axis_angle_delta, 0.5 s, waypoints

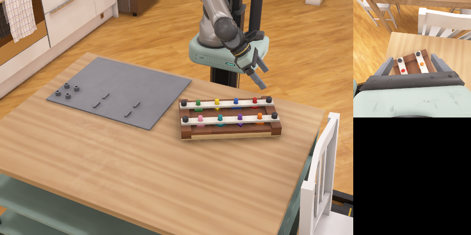R 465 349 204, -15 62 -77, 98 22 -1, 103. Camera 1871 694 1098, -72 -35 -60, -43 90 -1

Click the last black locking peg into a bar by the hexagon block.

position: -3.0 -9.1 2.5; rotation: -0.98 -0.22 0.01 11.9; gripper: 11.0
